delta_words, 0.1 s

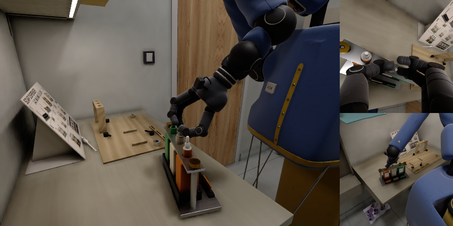R 22 211 495, -64 76 3, -47 -43 77, 2, tips 0 -14 158, 15 10 159, -15 11 160. Base. Camera 401, 0 31 95, 100 0 0

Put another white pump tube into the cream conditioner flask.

R right 7 up 16 away 1 tipaway 0 open 17t500492500i500510501m500510500 B500500500
